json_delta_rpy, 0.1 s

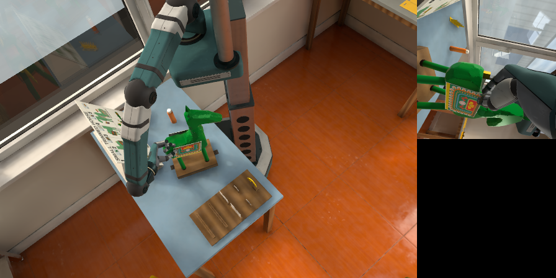R 213 308 958, -80 -34 -50, 26 -94 22, 4, tips 15 33 125, 15 60 126, 7 44 74. Base. Camera -28 919 2108, 7 -48 -88, -98 12 -14

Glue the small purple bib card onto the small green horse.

{"arm": {"position": {"x": 4.7, "y": 8.2, "z": 15.9}}}
